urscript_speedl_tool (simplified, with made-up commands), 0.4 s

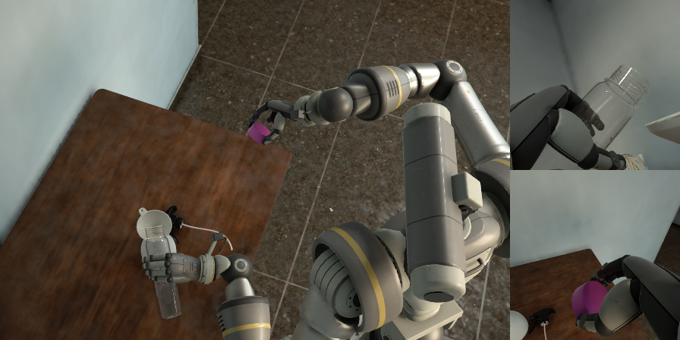R 91 1149 761, -51 78 -37, -49 8 87, 40, tips 13 14 104, 20 66 105, 5 67 106, -9 36 47, -18 36 43. L -151 1275 491, -92 38 9, 39 89 25, 32, tips 19 2 104, 16 -45 104, 4 -41 94, -9 -36 93, -19 -38 89. Camera 2242, 6 86 50, 100 -7 0

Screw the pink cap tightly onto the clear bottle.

right: speedl(in_tool([0.000, 0.000, 0.000, 0.00, 0.00, 0.00]), a=5)
right: rq_move(174)
right: set_thumb([0.000, 0.000, 0.000])
right: set_index([0.000, 0.000, 0.000])
right: set_middle([0.000, 0.000, 0.000])
right: set_ring([0.000, 0.000, 0.000])
right: set_little([0.000, 0.000, 0.000])
left: speedl(in_tool([-0.016, 0.007, -0.014, 0.12, 0.32, -0.60]), a=5)
left: rq_move(201)
left: set_thumb([0.000, 0.000, 0.000])
left: set_index([0.000, 0.000, 0.000])
left: set_middle([0.000, 0.000, 0.000])
left: set_ring([0.000, 0.000, 0.000])
left: set_little([0.000, 0.000, 0.000])
